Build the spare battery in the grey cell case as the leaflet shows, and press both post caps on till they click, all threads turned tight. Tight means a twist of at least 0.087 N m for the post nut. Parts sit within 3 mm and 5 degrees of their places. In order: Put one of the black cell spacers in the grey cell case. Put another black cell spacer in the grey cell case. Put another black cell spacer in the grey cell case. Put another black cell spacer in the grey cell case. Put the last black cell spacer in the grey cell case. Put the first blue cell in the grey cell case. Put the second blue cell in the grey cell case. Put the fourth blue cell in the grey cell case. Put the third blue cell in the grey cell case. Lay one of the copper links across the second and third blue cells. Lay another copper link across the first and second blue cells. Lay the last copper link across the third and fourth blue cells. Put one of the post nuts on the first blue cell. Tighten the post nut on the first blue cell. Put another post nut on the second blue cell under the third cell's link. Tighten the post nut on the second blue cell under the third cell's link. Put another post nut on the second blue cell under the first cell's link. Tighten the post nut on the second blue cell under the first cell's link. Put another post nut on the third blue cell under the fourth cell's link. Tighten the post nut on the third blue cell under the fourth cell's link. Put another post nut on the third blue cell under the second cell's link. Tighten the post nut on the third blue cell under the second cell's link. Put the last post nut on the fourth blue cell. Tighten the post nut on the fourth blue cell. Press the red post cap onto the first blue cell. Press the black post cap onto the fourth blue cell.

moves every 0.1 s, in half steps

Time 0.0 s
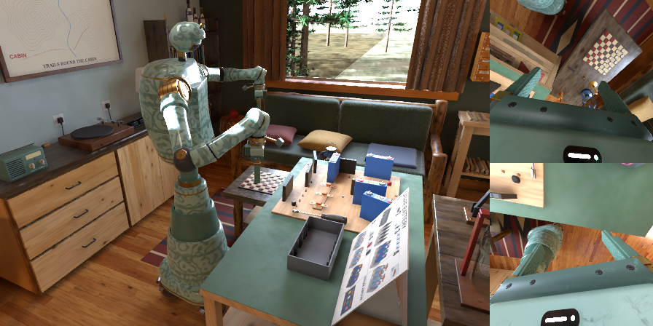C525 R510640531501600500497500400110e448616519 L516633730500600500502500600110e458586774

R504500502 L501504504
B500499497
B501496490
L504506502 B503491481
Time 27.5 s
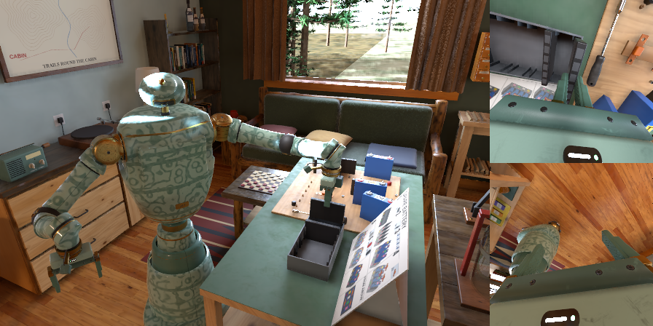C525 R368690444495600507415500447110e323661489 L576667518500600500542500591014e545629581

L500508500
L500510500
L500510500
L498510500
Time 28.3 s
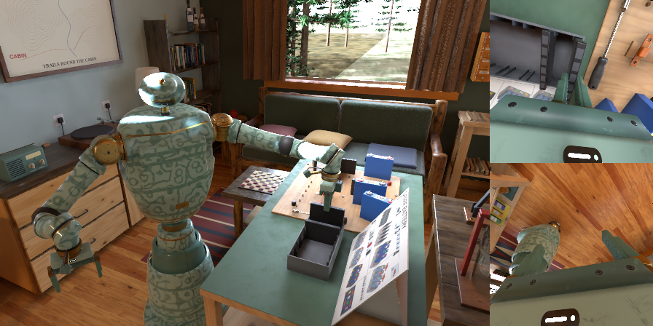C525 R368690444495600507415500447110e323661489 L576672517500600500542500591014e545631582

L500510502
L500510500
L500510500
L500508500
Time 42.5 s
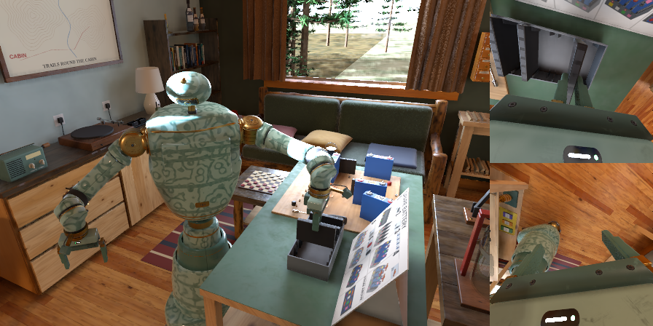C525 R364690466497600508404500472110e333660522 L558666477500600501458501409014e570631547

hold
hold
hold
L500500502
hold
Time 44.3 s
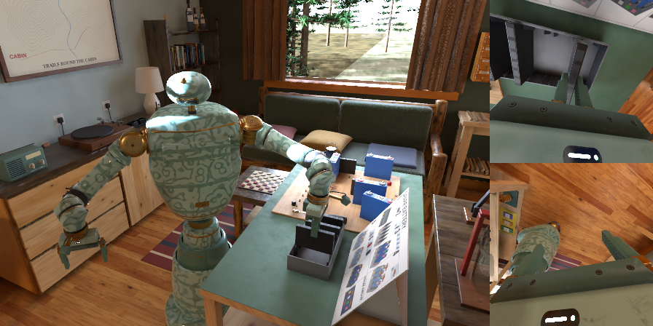C525 R364690466498600508404500472110e333661522 L557671477499600500458500409014e569634547

L500510502
L500510500
L500510500
L500510500
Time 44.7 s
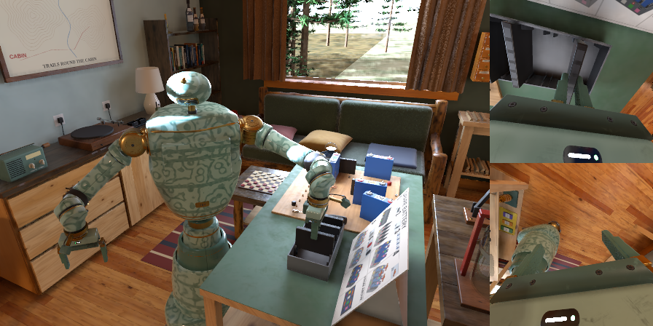C525 R364690466498600508404500472110e333661522 L557674477499600500458500409014e568636547

L500512502500500500500
L498512502
L500510500
L500508500
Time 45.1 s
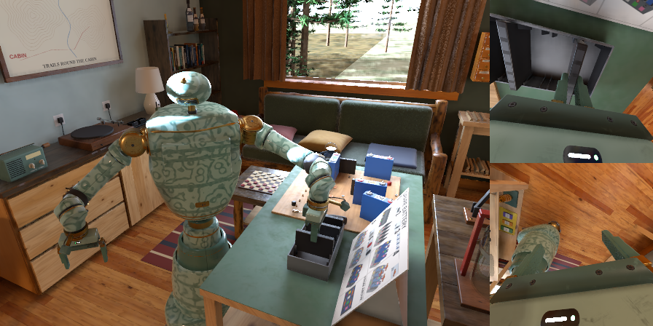C525 R364690466498600508404500472110e333661522 L557676477499600501458500409014e568637547

L500510500
L500510500
L500510500
L500510502
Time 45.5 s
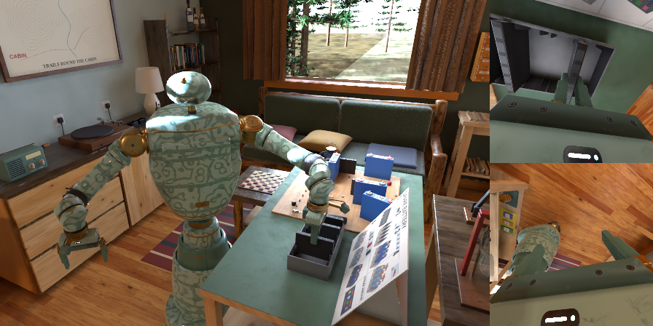C525 R364690466498600508404500472110e333661522 L557679477499600501458500409014e567639547

L500510502
L500510500
L500510500
L500510500
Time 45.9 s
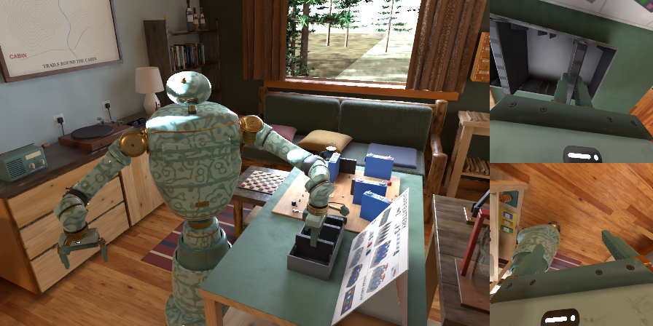C525 R364690466498600508404500472110e333661522 L557681477499600501458500409014e567640548

L500510502
L500510502
L500510500
L500510500
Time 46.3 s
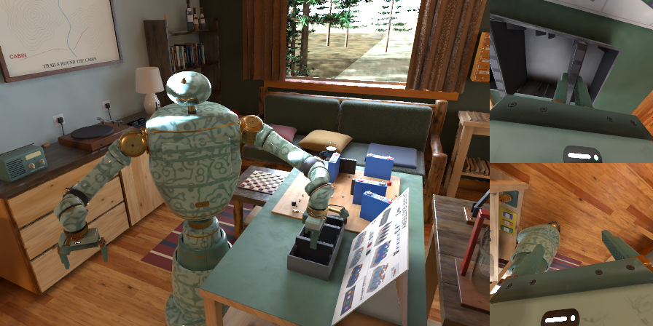C525 R364690466498600508404500472110e333661522 L557684477499600501458500409014e567641548

L498508500
L500506502
L500504502
hold
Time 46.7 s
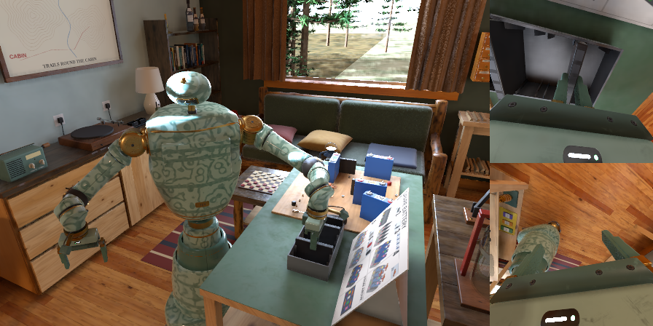C525 R364690466498600508404500472110e333660522 L557685477499600500458500409014e566642548

L500504500
hold
L500500500
hold
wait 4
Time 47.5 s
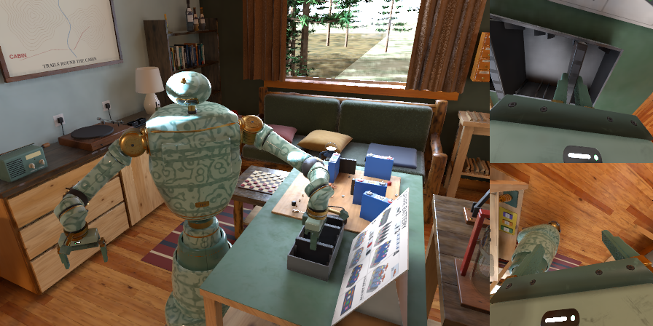C525 R364690466498600508404500472110e333661522 L557685477499600500458500409014e566642548

L500500500500500500511
hold
hold
hold
L500492502
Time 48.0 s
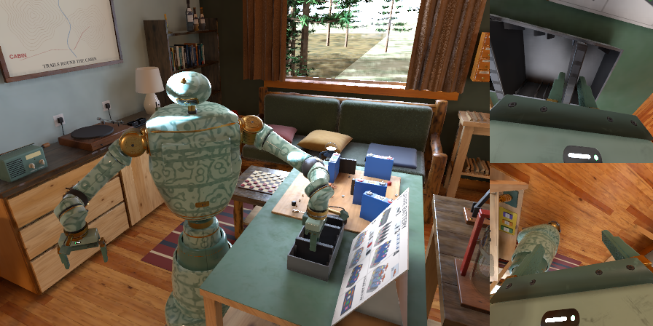C525 R364690466498600508404500472110e333661522 L557685477499600501458500409025e566642548

L500470502
L501450504500498500500
L507446511500492500500
L515452522500484500510
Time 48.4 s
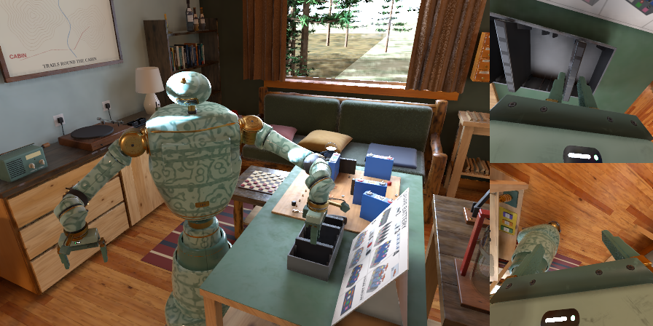C525 R364690466498600508404500472110e333660522 L558677478500600500460500408025e568637548

L531466542502468500500
L546478562502450500500
L560482582500434502500
L568482596500426502500
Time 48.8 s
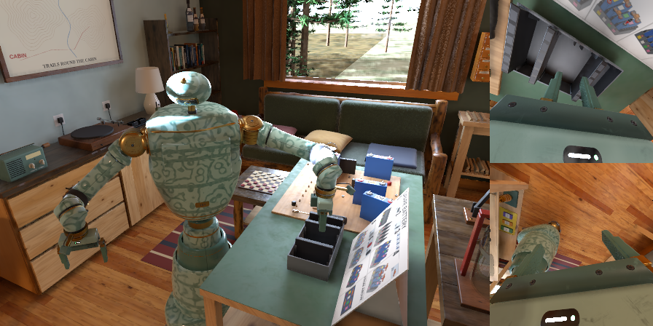C525 R364690466498600508404500472110e333661522 L567671490499600500493500400035e576631561

L572482600500422500500
L572482600502420500500
L574482600502420500500
L574484600502422500500
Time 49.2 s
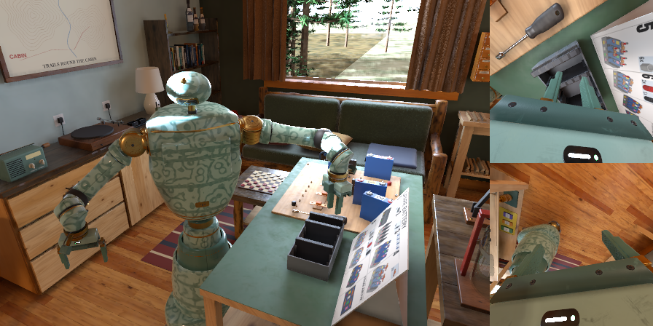C525 R364690466498600508404500472110e333661522 L582667510500600500548500412035e582622583

L574482600500420500500
L574482600500420502500
L572482600500420502500
L572482598502422500500
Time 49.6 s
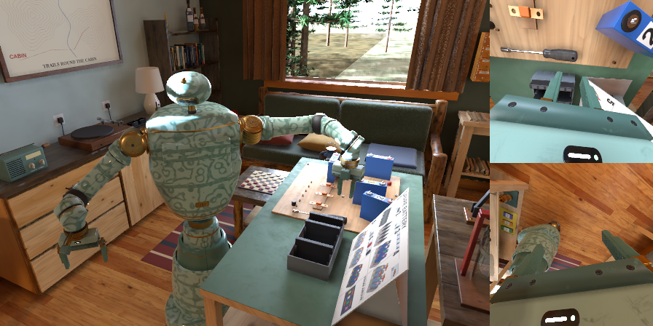C525 R364690466498600508404500472110e333661522 L597664531499600499588500453035e580611603

L572480598502422500500
L572482598502422500500
L572486598500422500500
L574492598500422500500
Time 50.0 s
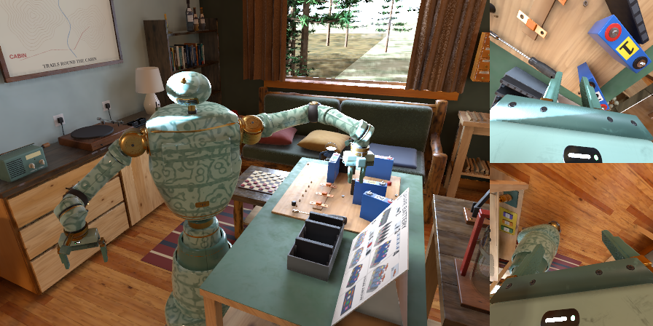C525 R364690466498600508404500472110e333661522 L613660552500600499600501509035e575601615

L574496598500422500500
L572498596500422500500
L569498592500426500500e492494513
L562500583502434498500
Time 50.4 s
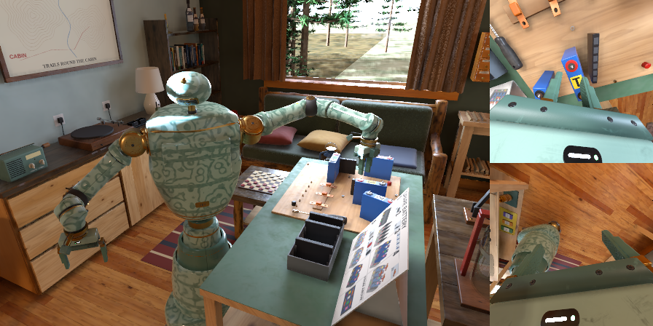C525 R364690466498600508404500472110e333661522 L628660572499600499579501561035e573597619

L546508562502450498500
L529522540502468500500
L515542522500484500500
L507556509500494498500
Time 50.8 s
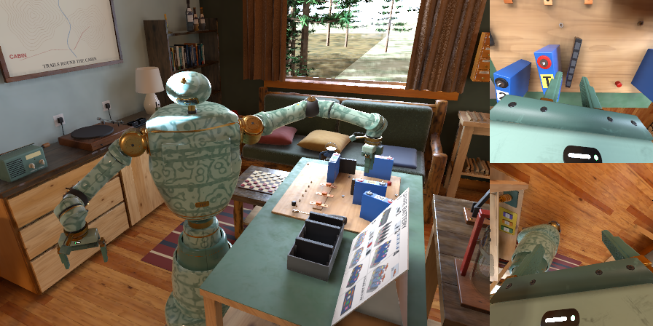C525 R364690466498600508404500472110e333661522 L635665582499600500560501580035e573598619

L504556502500498498500
L500546500
L500526500
hold
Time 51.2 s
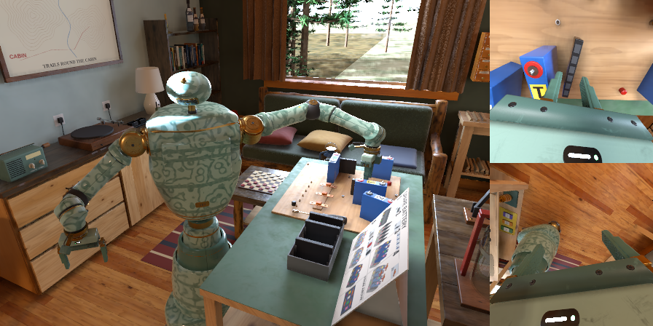C525 R364690466498600508404500472110e333661522 L636674583500600500559500581035e574601617

hold
hold
hold
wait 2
L483508510
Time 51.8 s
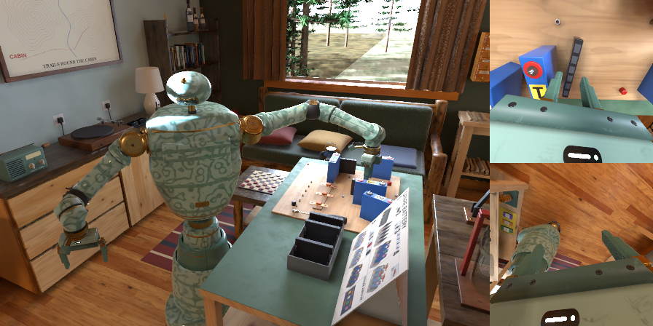C525 R364690466498600508404500472110e333660522 L636674583500600500559500581035e574601617

L469518518
L474528517
L485534508
L496532501
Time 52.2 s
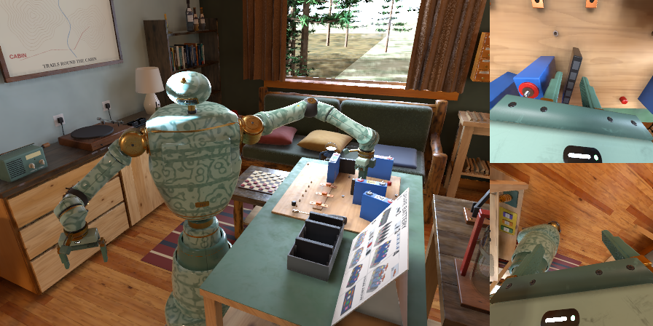C525 R364690466498600508404500472110e333660522 L631681586501600500559500581035e572599621

L498524500
L500510500
hold
L500500502
L500500502500500500465
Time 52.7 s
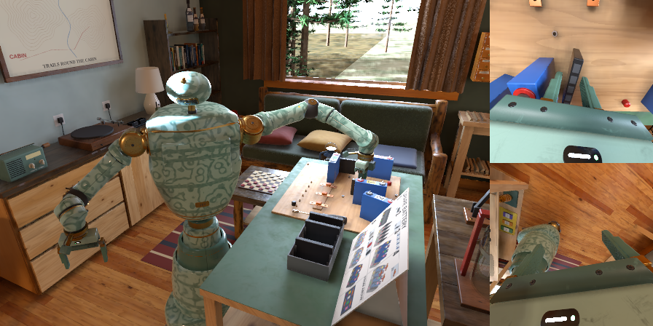C525 R364690466498600508404500472110e333660522 L631683586500600500559500581035e573600620

hold
hold
hold
hold
hold
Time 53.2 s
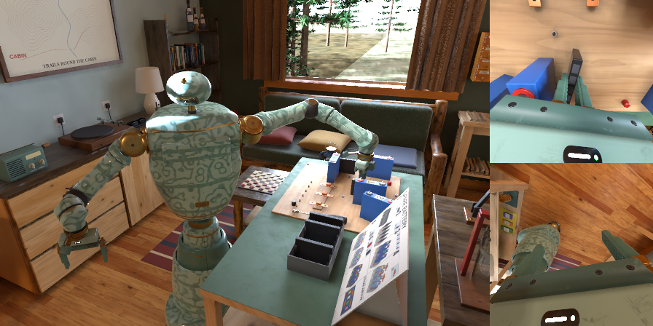C525 R364690466498600508404500472110e333660522 L631683586500600500559500581014e573600620

L500474500
L498446500
L498422500
L498414502
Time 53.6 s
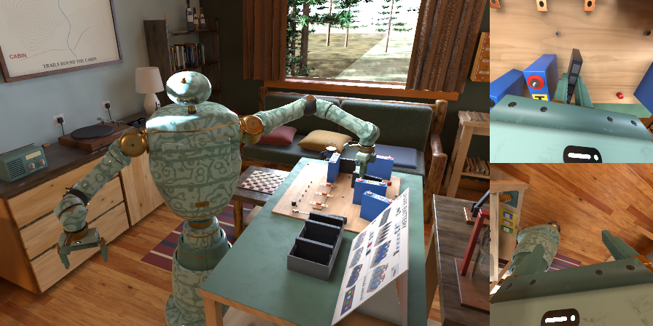C525 R364690466497600508404500472110e333660522 L631671585501600500559500581014e571596622

L500408500
L500410500e491480507
L500410500
L496416498500502500500
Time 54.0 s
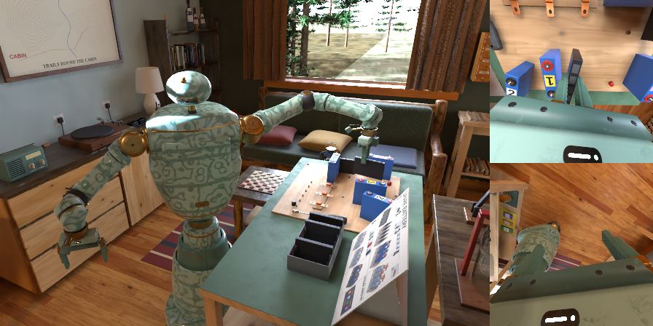C525 R364690466497600508404500472110e333660522 L631652585500600500559500581014e569591623

L491438489502510500500
L483458476500518500500
L468480452500532502500
L453492429500548500500
